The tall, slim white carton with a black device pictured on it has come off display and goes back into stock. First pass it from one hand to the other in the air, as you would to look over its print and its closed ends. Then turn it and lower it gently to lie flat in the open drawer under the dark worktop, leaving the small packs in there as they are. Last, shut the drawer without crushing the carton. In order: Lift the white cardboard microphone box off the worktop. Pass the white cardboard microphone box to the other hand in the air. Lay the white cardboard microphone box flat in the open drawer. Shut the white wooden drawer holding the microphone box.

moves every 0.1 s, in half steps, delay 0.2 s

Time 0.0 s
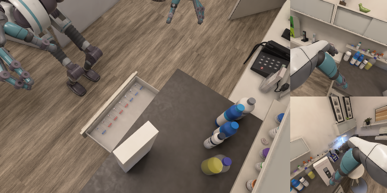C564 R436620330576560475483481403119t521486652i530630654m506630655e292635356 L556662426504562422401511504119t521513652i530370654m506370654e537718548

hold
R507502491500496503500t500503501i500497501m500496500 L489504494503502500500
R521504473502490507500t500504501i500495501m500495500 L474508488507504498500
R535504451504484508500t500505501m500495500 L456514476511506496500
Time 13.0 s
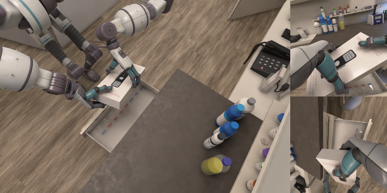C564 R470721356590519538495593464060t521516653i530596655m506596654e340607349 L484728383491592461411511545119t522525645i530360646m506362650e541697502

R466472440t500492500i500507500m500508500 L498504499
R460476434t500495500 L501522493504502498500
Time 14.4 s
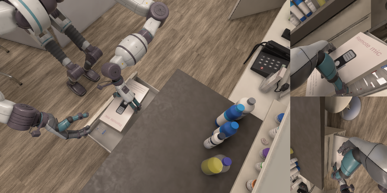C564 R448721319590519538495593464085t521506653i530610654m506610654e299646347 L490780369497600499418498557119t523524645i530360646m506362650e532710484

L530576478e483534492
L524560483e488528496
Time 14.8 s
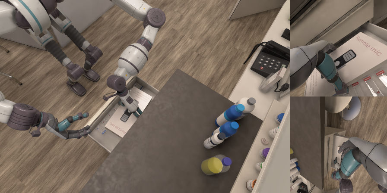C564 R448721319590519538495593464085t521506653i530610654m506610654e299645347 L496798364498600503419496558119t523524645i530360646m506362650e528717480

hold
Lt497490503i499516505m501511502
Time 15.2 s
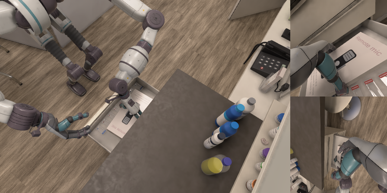C564 R448721320590519538495593464085t521506653i530610654m506610654e299645347 L497802363498600502419497558119t523524645i530360646m506362650e527719479

hold
hold
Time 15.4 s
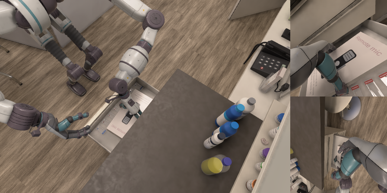C564 R448721320590519538495593464085t521506653i530610654m506610654e299645347 L497802363498600501419497558119t522525645i530360647m506362650e527720480

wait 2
L514510495
L529522489
L531532489
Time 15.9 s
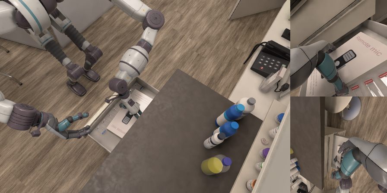C564 R448721320590519538495593464085t521506653i530610654m506610654e299645347 L497802363498600501419497558119t522525645i530360647m506362650e527720480

L527534491
L518532494e496510499
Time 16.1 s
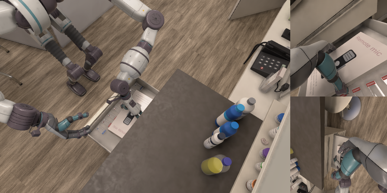C564 R448721320590519538495593464085t521506653i530610654m506610654e299645347 L500805362498600502419497558119t522525645i530360647m506362650e527721480

L510528497t499490503e495508496
L502526501
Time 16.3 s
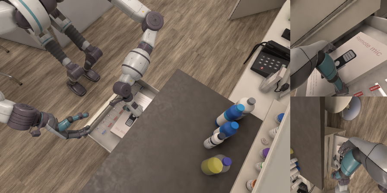C564 R448721319590519538495593464085t521506653i530610654m506610654e299645347 L503809361498600502419497558119t522525645i530360647m506362650e526723480

L499524502
L500522500500502500500
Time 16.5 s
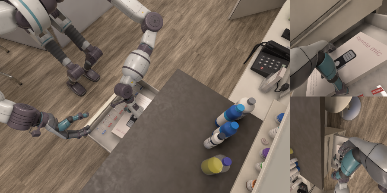C564 R448721320590519538495593464085t521506653i530610654m506610654e299645347 L505812360498600502419497558119t522525645i530360647m506362650e525723479

L501518498
L500518500
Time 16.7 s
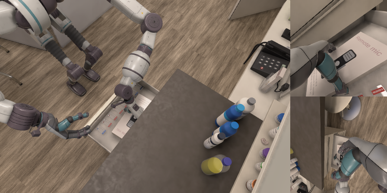C564 R448721320590519538495593464085t521506653i530610654m506610654e299645347 L504815360497600502419497558119t522525645i530360647m506362650e525725479

hold
hold
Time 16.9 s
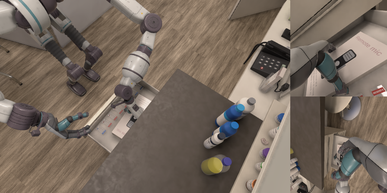C564 R447721320590519538495593464085t521506653i530610654m506610654e299645347 L505816360499600501419498559119t522525645i529361647m506363650e524726479

L500516503t501495503i500507503m500505502
L500514503t501500500i500500501m500500501
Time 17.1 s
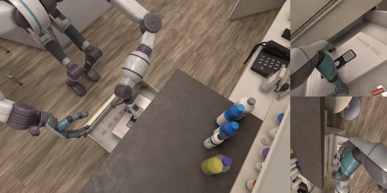C564 R447721320590519538495593464085t521506653i530610654m506610654e299645347 L505816360499600501419499559119t522525645i529361647m506363650e524726479

Lt500500499i500499500m500499500
L499510502t497499500i500500499m500500499
L500494503t497500499i500501499m500500498e502490497
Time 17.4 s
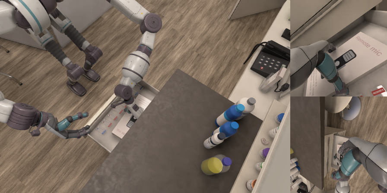C564 R448721320590519538495593464085t521506653i530610654m506610654e299645347 L505816360498600501419498559119t522527645i529359646m506362650e524726479

L499476502t499501499m500500498e508482499
L500454500t503505497i500497497m500496496e512474501
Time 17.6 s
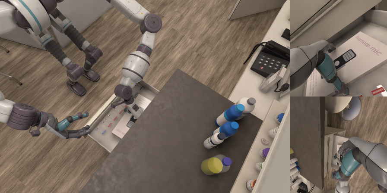C564 R448721320590519538495593464085t521506653i530610654m506610654e299645347 L504816360498600501419498559119t523527644i529357645m506360649e524726479

L497442500t499510494i500491492m500489491e513472503
L497450500t499510492i500486489m500487490e512474501
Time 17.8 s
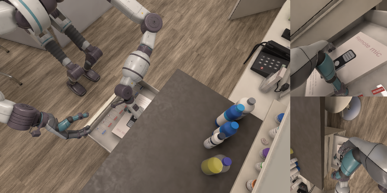C564 R448721319590519538495593464085t521506653i530610654m506610654e299645347 L504814360498600502419497559119t521528644i529357644m506359648e525724479

L496468502t498506493i500490493m500490492e507482501
L500482500i500496498
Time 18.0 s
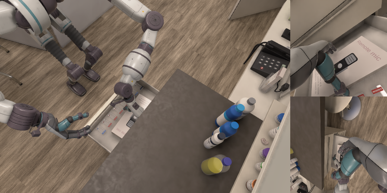C564 R448721320590519538495593464085t521506653i530610654m506610654e299645347 L504807360498600501419498559119t523533641i529354642m505356644e527721480

Li500501501
hold
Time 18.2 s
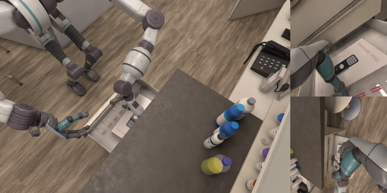C564 R448721320590519538495593464085t521506653i530610654m506610654e299645347 L504804361498600501419497559119t521539635i529345635m505347638e528719480

hold
hold
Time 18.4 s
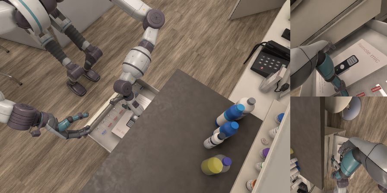C564 R448721320590519538495593464085t521506653i530610654m506610654e299645347 L504803361498600502419497559119t521539634i529346635m505346637e528719480

hold
L500502500
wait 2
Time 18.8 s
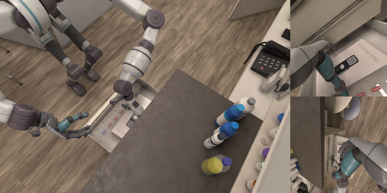C564 R448721320590519538495593464085t521506653i530610654m506610654e299645347 L504803361498600502419497559119t521539634i529346636m505346637e528719480

hold
L481490505498504496500t500498504i500502503m500502503
L457478512496508492500t500494507i500506506m500506506
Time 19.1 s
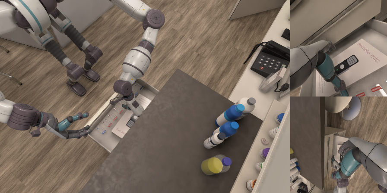C564 R448721320590519538495593464085t521506653i530610654m506610654e299645347 L504803361498600502419497559119t521539634i529346636m505346637e528719480

L434464520493514489500t500491507i501509508m500509508e506488502
L418458524491518485500t500489507i501511508m500511508e507484498
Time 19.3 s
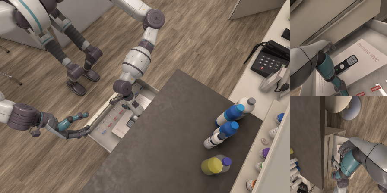C564 R448721319590519538495593464085t521506653i530610654m506610654e299645347 L502803361499600501420498560119t521538635i529346636m505346637e528719480

L408456527490520484500i500511508m500511508e502486491
L404460529491520483500t500495504i500511508m500512508e495492486
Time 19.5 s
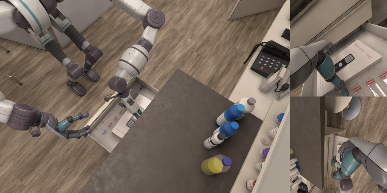C564 R448721320590519538495593464085t521506653i530610654m506610654e299645347 L496799363503600498423503564119t521534640i530351641m505351642e528718481

L400470531491520483500t500497502i500512507m500512507e490496477
L394480532491522483500t500498501i500512506m500512505e483502469
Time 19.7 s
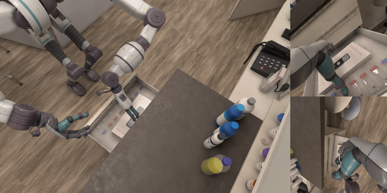C564 R448721320590519538495593464085t521506653i530610654m506610654e299646347 L486794366509599493428511569119t521527644i530358646m505357647e529716480

L393490530491522483500t500496502i500512504m500511503e477510464
L393498530491524483500t500494504i500511502m500511501e472514458
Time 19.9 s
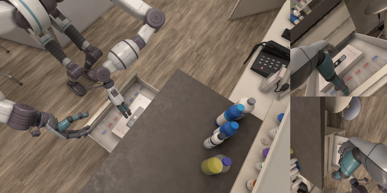C564 R448721320590519538495593464085t521506653i530610654m506610654e299645347 L475790369515598488435518574119t521524646i530364651m506365652e528716478

L393506533490524480500t500491505i500510501m500511500e466518453
L393508533490524480500t500490505i500508500m500511500
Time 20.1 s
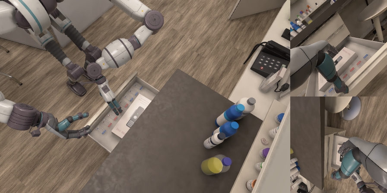C564 R448721320590519538495593464085t521506653i530610654m506610654e299645347 L464788372520596483443526578119t521523647i530372654m506372654e525717474

L393512530489524481500t500489504i500509500m500510500e453564473
L395520530491522483500t500488502i500510500m500511500e447604499
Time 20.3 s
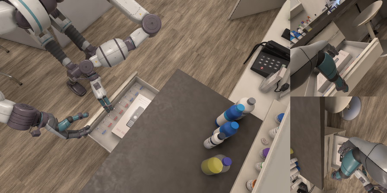C564 R448721320590519538495593464085t521506653i530610654m506610654e299645347 L452788375526594477452533581119t521519650i530379655m506379654e522719469

L409544525491520485500t500489501i500511500m500511500e442626526
L428568517491518485500t500490500i500511500m500511500e443630550
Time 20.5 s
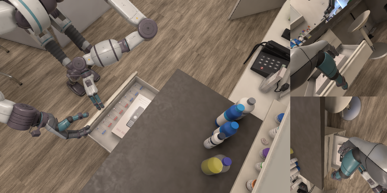C564 R448721320590519538495593464085t521506653i530610654m506610654e299645347 L441789378530591470463540584107t521512652i530384655m506386654e517725466

L461592508495512491500t500491500i500511500m500511500e449626575
L491604498497506495500t500490500i500511500m500511500e458610586
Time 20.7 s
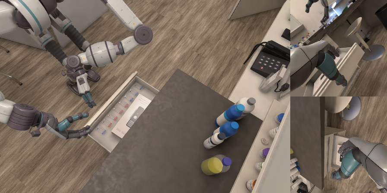C564 R448721320590519538495593464085t521506653i530610654m506610654e299645347 L431793381533588465471544585092t521504654i530391655m506392654e511738468

L516604490t500490500i500511500m500511500
L529594482t500490500i500511500m500511500
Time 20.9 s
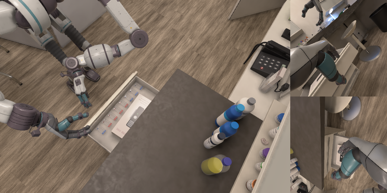C564 R448721320590519538495593464085t521506653i530610654m506610654e299645347 L425802382535586462477547585079t521498654i530398655m506399655e505752475

L542562472t500490500i500506500m500505500e506502515
L550532465t500490500i500505500m500504500e516486505
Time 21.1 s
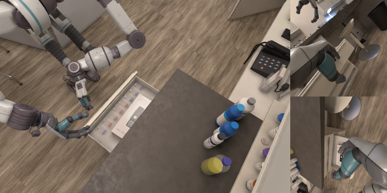C564 R448721320590519538495593464085t521506653i530610654m506610654e299645347 L426813381535585461478548585066t521492654i530405655m506406655e501760482

L554512463t500489500e522478502
L551504467t500489500e523478500
